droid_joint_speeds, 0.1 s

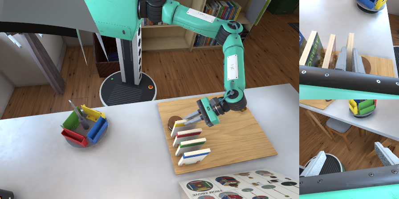R joints -17 52 44 129 -65 85 -38, 383 -365 258, 34 79 -51, 91 -41 -4, 110. L joints 76 78 -84 76 -37 67 -83, 604 518 172, 33 -73 -59, -91 -42 1, 12. Torso joints 560. Base. Camera 981 427 790, -58 -12 -80, -25 97 3

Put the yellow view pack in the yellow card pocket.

[0.00, 0.01, -0.01, 0.00, 0.00, 0.00, 0.00, 0.00, 0.19, 0.01, 0.13, 0.29, -0.22, 0.07, 0.37, 1.00, -0.001, 0.000, 0.000, 0.00]
